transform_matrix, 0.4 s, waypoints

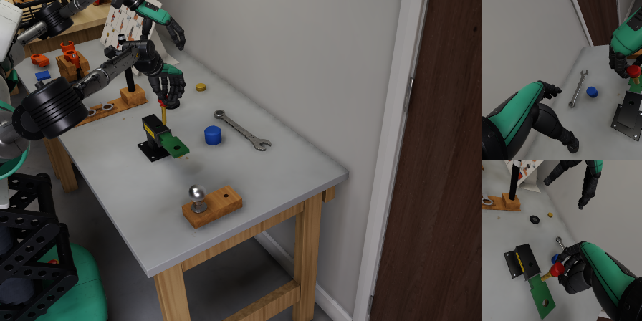R 545 -74 232, -1 0 -100, 71 71 -1, 8, tips 8 39 121, 27 67 126, 4 56 123, -12 57 122, -27 59 109. L 601 115 302, 0 0 -100, -90 43 0, 96, tips 15 12 123, 21 -106 124, 4 -106 125, -13 -107 122, -28 -104 102. Base. Camera 286 -1305 946, 29 74 -61, 92 -39 -4
right matrix: -0.706 0.708 -0.008 0.545 0.708 0.706 -0.003 -0.074 0.003 -0.008 -1.000 0.232; gripper: 0.008; thumb: 0.008 0.039 0.121; index: 0.027 0.067 0.126; middle: 0.004 0.056 0.123; ring: -0.012 0.057 0.122; little: -0.027 0.059 0.109
left matrix: -0.430 -0.903 -0.001 0.601 -0.903 0.430 -0.004 0.115 0.004 -0.001 -1.000 0.302; gripper: 0.096; thumb: 0.015 0.012 0.123; index: 0.021 -0.106 0.124; middle: 0.004 -0.106 0.125; ring: -0.013 -0.107 0.122; little: -0.028 -0.104 0.102
base: 0.000 0.000 0.000

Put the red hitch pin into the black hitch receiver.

right matrix: -0.706 0.708 -0.007 0.528 0.708 0.706 0.001 -0.022 0.006 -0.004 -1.000 0.216; gripper: 0.000; thumb: 0.019 0.048 0.119; index: 0.020 0.050 0.120; middle: 0.004 0.059 0.125
left matrix: -0.430 -0.903 -0.001 0.601 -0.903 0.430 -0.005 0.115 0.004 -0.001 -1.000 0.302
